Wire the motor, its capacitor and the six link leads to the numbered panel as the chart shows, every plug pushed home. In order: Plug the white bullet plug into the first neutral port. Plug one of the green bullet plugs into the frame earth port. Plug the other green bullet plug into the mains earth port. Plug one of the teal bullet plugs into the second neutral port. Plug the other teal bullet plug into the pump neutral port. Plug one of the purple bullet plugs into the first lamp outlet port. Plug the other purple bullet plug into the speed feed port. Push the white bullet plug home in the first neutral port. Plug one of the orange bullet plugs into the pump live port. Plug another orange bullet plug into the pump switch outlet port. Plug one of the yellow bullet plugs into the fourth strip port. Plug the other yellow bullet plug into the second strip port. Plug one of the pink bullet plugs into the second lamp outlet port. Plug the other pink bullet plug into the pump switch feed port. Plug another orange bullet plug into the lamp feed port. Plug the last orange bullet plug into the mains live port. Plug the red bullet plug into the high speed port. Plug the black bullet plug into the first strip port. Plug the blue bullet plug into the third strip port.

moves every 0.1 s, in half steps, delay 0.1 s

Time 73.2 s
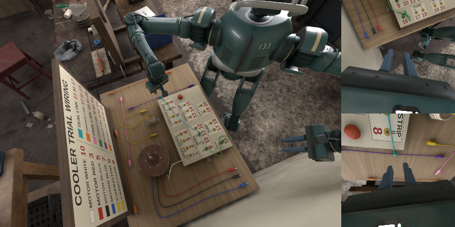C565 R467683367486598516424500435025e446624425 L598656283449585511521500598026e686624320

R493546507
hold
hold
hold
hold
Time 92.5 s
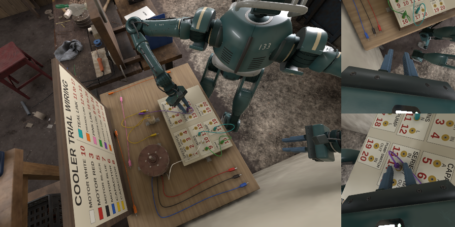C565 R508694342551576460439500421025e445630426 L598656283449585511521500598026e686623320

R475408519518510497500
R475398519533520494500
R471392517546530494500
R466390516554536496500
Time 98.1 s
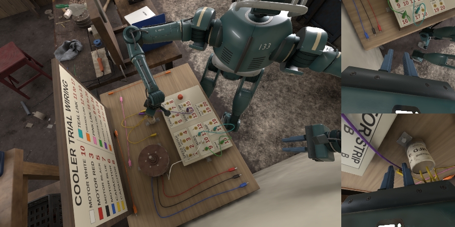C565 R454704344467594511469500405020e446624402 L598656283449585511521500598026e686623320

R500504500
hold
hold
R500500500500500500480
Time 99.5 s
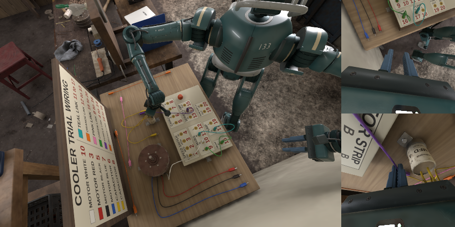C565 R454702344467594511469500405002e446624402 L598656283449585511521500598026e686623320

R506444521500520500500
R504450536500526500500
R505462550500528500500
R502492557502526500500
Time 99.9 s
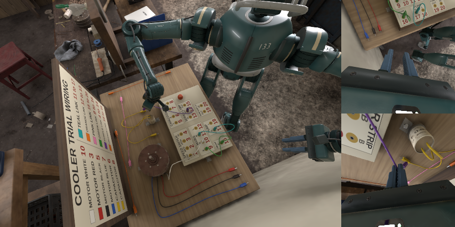C565 R455691350469594515454499411002e446621408 L598656283449585511521500598026e686623320

R500522555502526500500
R498546543502526500500
R497554529500524500500e499510508
R495554517500516500500
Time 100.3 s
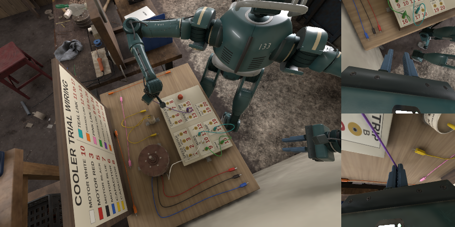C565 R455697361473594522437500422002e445624415 L598656283449585511521500598026e686623320

R495542507500506500500
R498526502500502500500
hold
R500500500
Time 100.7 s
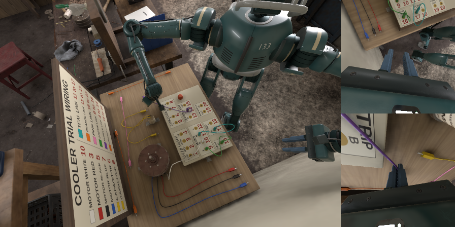C565 R454704362474594523433500426002e445626415 L598656283449585511521500598026e686623320

hold
R500500500500500500523
hold
hold
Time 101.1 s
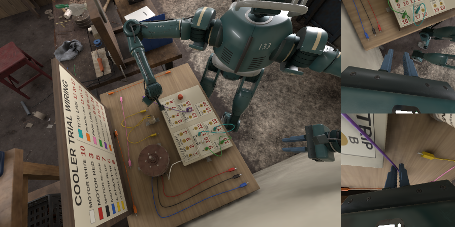C565 R454704362474594523433500426012e445626415 L598656283449585511521500598026e686623320

hold
R500494500
R504464497502498502500
R504436497505494507500
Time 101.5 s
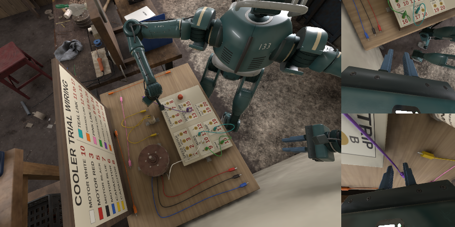C565 R454703362474594524433500425025e445626415 L598656283449585511521500598026e686623320

R480430516516486522500
R457446534524478530500
R457492532520484523500
R472532523510492512500
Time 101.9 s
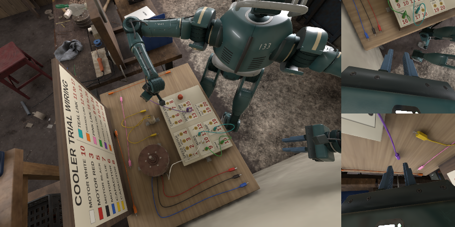C565 R449690366457585530443499418025e445623416 L598656283449585511521500598026e686623320

R484532513
hold
R500502500
hold
hold
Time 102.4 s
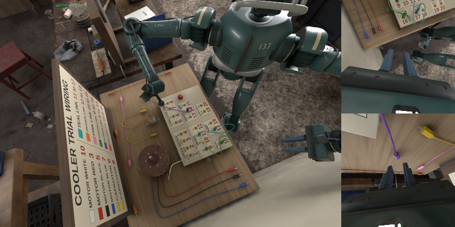C565 R446695369453583531444500417025e445624416 L598656283449585511521500598026e686623320

hold
R492524503497500494500e501502506
R485548509494502491500e499506518
R485548509495502493500
R489538508
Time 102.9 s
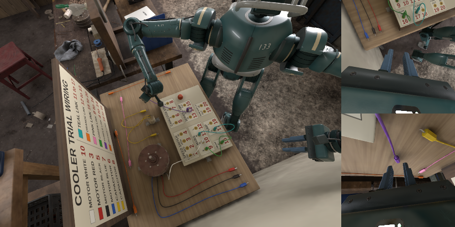C565 R445700369456585530444500417025e445625417 L598656283449585511521500598026e686624320

R495526505
R496516503
R498508500
hold
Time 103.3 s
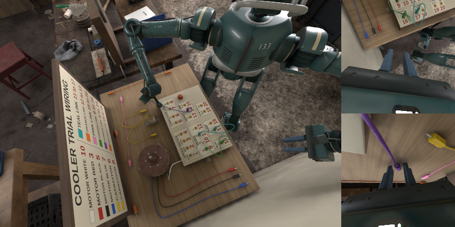C565 R443707371458586529443500418025e445627418 L598656283449585511521500598026e686623320

hold
hold
R500500500500500500475
hold
hold
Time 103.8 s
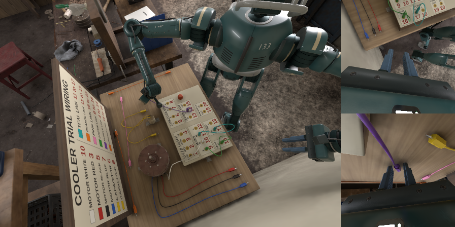C565 R443707371458586529443500418021e445627418 L598656283449585511521500598026e686623320

hold
hold
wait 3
R508464490
R520430478493502497500
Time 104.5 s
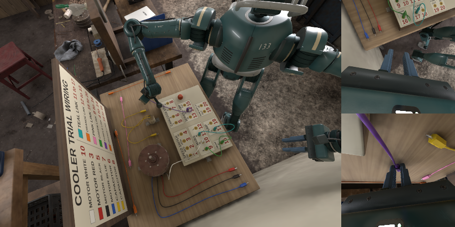C565 R443707371458586529443500418012e445627418 L598656283449585511521500598026e686623320

R539420458480506489500
R554424440466512482500
R568436423453516474500
R576448413445520467500
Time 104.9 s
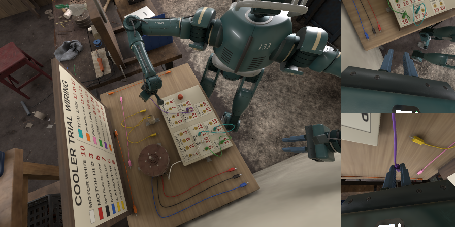C565 R451691362465592518439492421012e445624420 L598656283449585511521500598026e686623320

R579458409440524462500
R581468406439524456500
R582476404441524452500
R584480402442524449500e501502504
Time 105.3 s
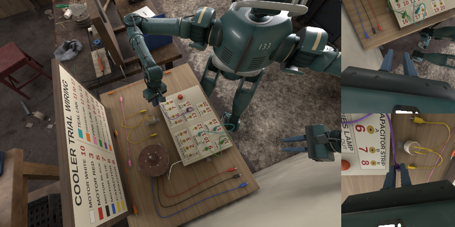C565 R468682343491598481424481438012e445623422 L598656283449585511521500598026e686623320

R584488402448522450500
R584494404453518453500
R581508406463514462500
R574522416473508472500
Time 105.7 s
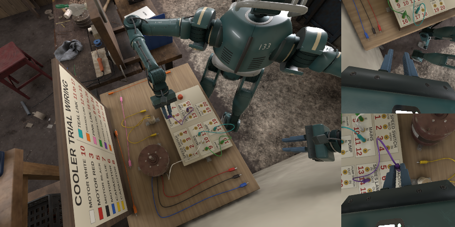C565 R486678322518582445410492458012e445625419 L598656283449585511521500598026e686624320

R556542439485504484500
R534556463
R515540483
R503516495
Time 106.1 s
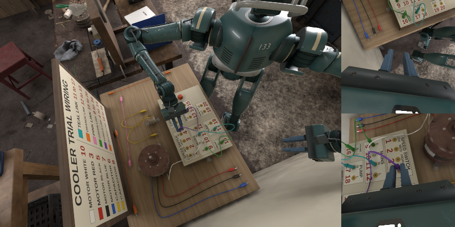C565 R498686309526571435408499462012e446629406 L598656283449585511521500598026e686624320

hold
hold
hold
hold
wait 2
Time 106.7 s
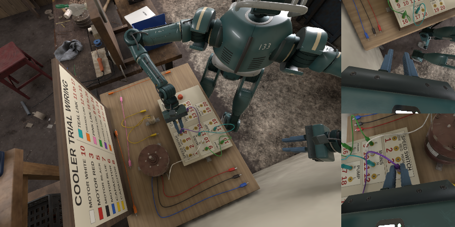C565 R498688308526571435408499462012e446630404 L598656283449585511521500598026e686624320

hold
R498510500500500498500
R498518502
R500516500
R500510500
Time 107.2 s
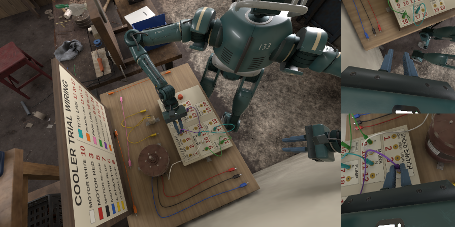C565 R498690308527571435408499462012e446631405 L598656283449585511521500598026e686624320

R500508500
R500510500
R500516500
R498520500
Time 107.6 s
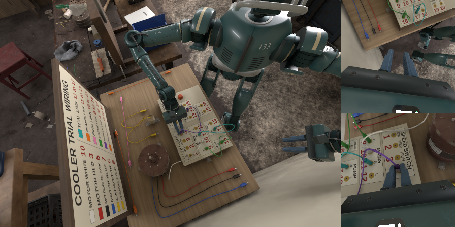C565 R498692308527571434408499462012e446632404 L598656283449585511521500598026e686624320

R498524500500500500500
R498524500
R498526498
R498526498e502504489
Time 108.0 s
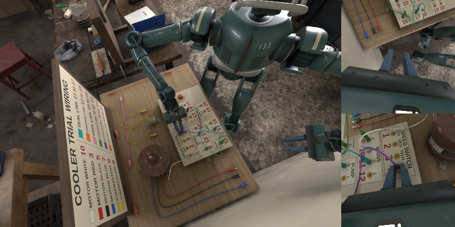C565 R498694308527569433408499461012e446633405 L598656284449585511521500598026e686623320

Re502500489
R498520500
R498512500
R498504500
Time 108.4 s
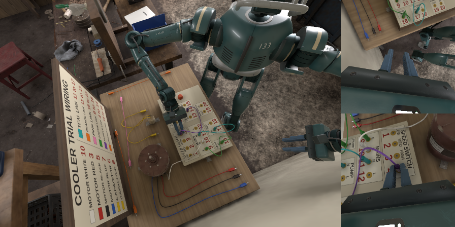C565 R498694308527569433408499461012e446633404 L598656284449585511521500598026e686623320

R500502500
hold
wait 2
R498502500500502500513
hold
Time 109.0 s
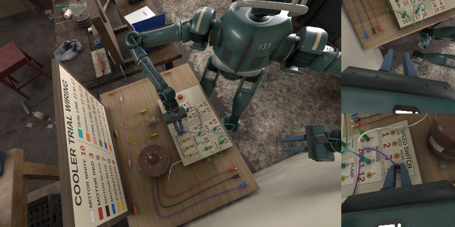C565 R498694308527570434408499462012e446632404 L598656283449585511521500598026e686623320

hold
hold
R500494500502498500500
R497464509502496502500
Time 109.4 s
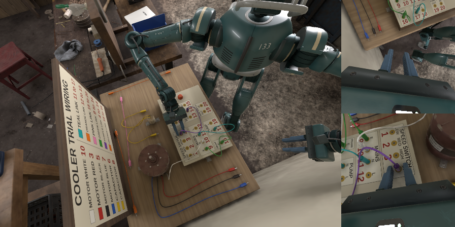C565 R498695308526570434407499463025e446633404 L598656283449585511521500598026e686623320

R495432515503492506500
R498414513509476517500
R505410503517456525500
R511412496519442527500
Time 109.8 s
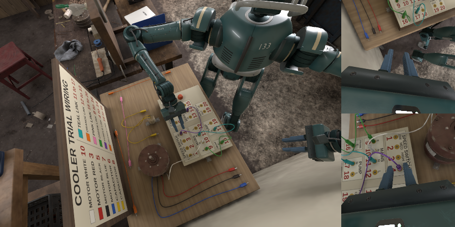C565 R497683310528574439411496455025e445626407 L598656284449585511521500598026e686623320

R517418491519434525500
R523422482518428521500e524458420
R528430475519426515500e533460411
R533446468516426509500e545474397
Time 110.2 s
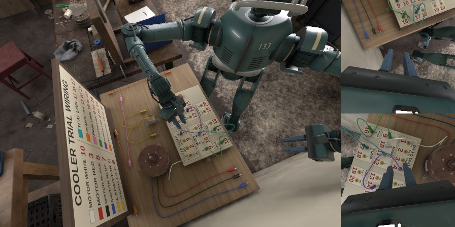C565 R500665308535587465443490418025e449616394 L598656283449585511521500598026e686623320

R540462460513424504500e556486391
R543494456512424498500e565504387
R543522454511426494500e574524391
R540550460510426486500e579544399
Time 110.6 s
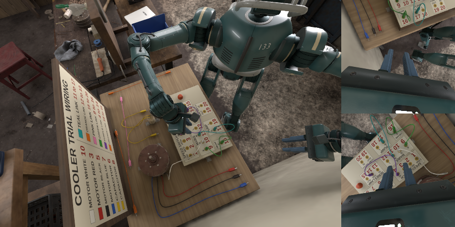C565 R508657300543590498497499400025e461613371 L598656283449585511521500598026e686623320

R533570470509430480500e582556414
R529584481506438479500e581564429
R526592487504448479500e579564441
R524588496501466486500
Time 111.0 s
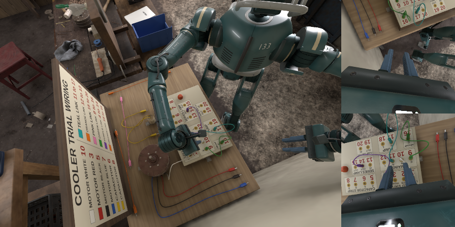C565 R516671294548583529548503412025e479624352 L598656283449585511521500598026e686623320

R521576504
R513550506
hold
hold
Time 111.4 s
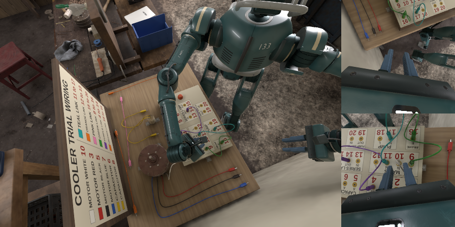C565 R521686294548579537561501420025e487634347 L598656283449585511521500598026e686623320

hold
hold
R503510504
R508520509
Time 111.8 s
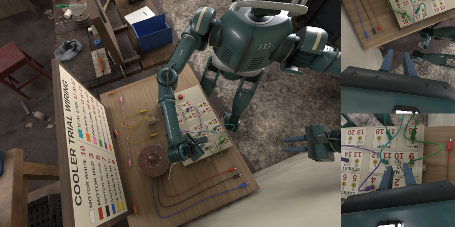C565 R521687294548580537560500420025e486634347 L598656283449585511521500598026e686623320

R512528510500500498500
R512528510500502498500
R512528510
R510524508
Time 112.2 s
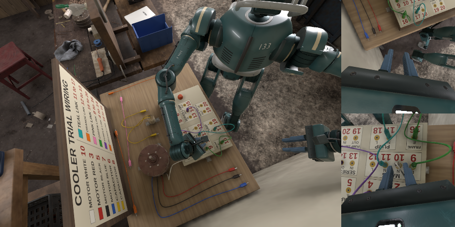C565 R523693296549579536560500420025e484637349 L598656283449585511521500598026e686623320

R507514505
hold
hold
hold
R500500500500500500475
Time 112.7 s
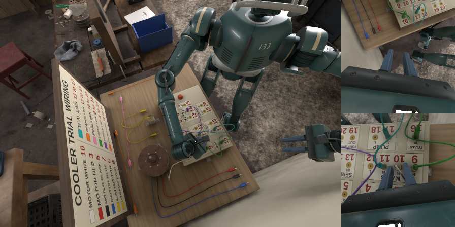C565 R525695297549579536560500420025e484639349 L598656283449585511521500598026e686623320

hold
hold
hold
hold
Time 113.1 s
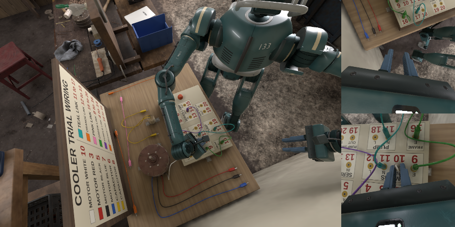C565 R524695297549579536560500420011e484639349 L598656283449585511521500598026e686623320

hold
hold
R500500502
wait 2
R500506502
R500510502
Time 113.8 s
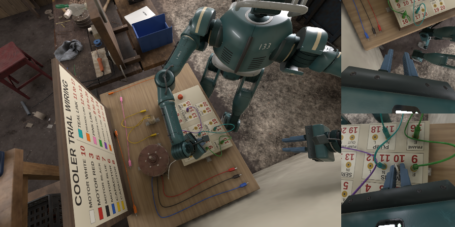C565 R524695297549580536560500420011e483638350 L598656283449585511521500598026e686623320

R500514500
R500516502
R500516502
hold
R500510502
